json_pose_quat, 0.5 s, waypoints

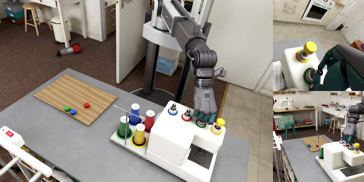R 632 486 250, -6 -2 -100, 77 64 -6, 0, tips 19 34 104, 19 60 104, 7 33 73, -8 30 66, -17 31 59. Base. Camera 1201 523 798, -65 -39 -65, -56 82 6
{"arm": {"position": [0.632, 0.486, 0.250], "rotation": [0.020, -0.424, -0.905, 0.023], "gripper": 0.000, "thumb": [0.019, 0.034, 0.104], "index": [0.019, 0.060, 0.104], "middle": [0.007, 0.033, 0.073], "ring": [-0.008, 0.030, 0.066], "little": [-0.017, 0.031, 0.059]}, "base": [0.000, 0.000, 0.000]}

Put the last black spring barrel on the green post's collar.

{"arm": {"position": [0.632, 0.485, 0.243], "rotation": [0.020, -0.422, -0.906, 0.023], "thumb": [0.019, 0.036, 0.103], "index": [0.020, 0.056, 0.102], "ring": [-0.008, 0.030, 0.065], "little": [-0.016, 0.031, 0.060]}}
